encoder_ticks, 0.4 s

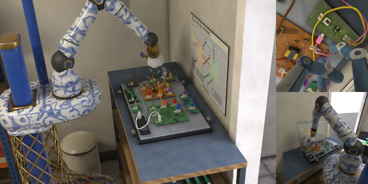R joints -27 37 -29 107 52 40 -44, 555 92 96, 18 24 -95, 97 10 21, 33, tips 0 28 102, 20 11 146, -20 11 147. Torso joints 590. Base. Camera 107 -1742 1053, 15 86 -49, 98 -21 -6
1743,2467,1715,3265,2639,2499,1545,33,0,28,102,20,11,146,-20,11,147,590,0,0,2048

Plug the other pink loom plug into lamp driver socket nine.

1854,2439,1834,3294,2655,2463,1177,33,0,28,102,20,11,146,-19,11,147,590,0,0,2048
